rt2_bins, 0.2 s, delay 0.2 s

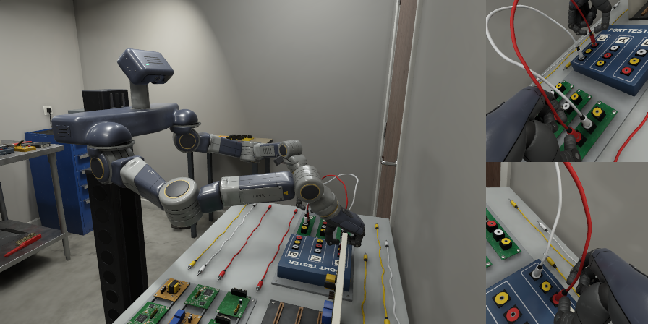R 734 -112 73, -5 19 -98, 92 40 3, 9, tips 17 30 107, 18 64 108, 6 43 73, -9 40 65, -21 38 58. L 610 101 60, -4 -19 -98, -91 41 -4, 10, tips 18 -29 107, 18 -64 108, 6 -44 72, -10 -41 63, -21 -39 59. Base. Camera 742 -922 508, -33 91 -26, 94 34 0

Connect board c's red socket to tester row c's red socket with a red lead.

0 128 128 129 121 127 131 232 128 128 128 128 128 128 128 128 128 128 128 128 128 129 129 128 128 129 135 127 124 232 128 128 128 128 128 128 128 128 129 128 128 129 128 128 128 128 128 128
